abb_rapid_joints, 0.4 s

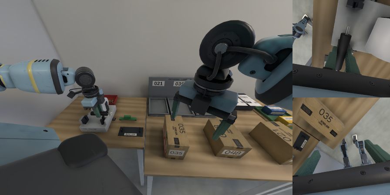R joints 137 2 -83 86 -71 98 -93, 427 68 1079, 0 0 -100, 0 -100 0, 110. L joints 64 109 -42 125 101 -77 -32, 323 488 940, 0 -1 -100, 80 60 0, 21. Torso joints 392. Base. Camera 188 55 1312, 63 51 -58, 63 -78 0
T_ROB_R: MoveAbsJ [136.9,1.8,-83.3,86.1,-71.5,98.1,-93.2], vmax, fine, tool0;
T_ROB_R: g_MoveTo 110.0;
T_ROB_L: MoveAbsJ [64.2,109.2,-42.4,124.8,100.7,-77.3,-31.5], vmax, fine, tool0;
T_ROB_L: g_MoveTo 20.6;
Set_torso [391.9];
Set_base [0.0,0.0,0.0];

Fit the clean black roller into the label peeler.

T_ROB_L: MoveAbsJ [65.6,115.4,-52.0,122.0,101.7,-70.2,-41.0], vmax, fine, tool0;
T_ROB_L: g_MoveTo 0.0;
Set_base [0.0,0.1,0.0];
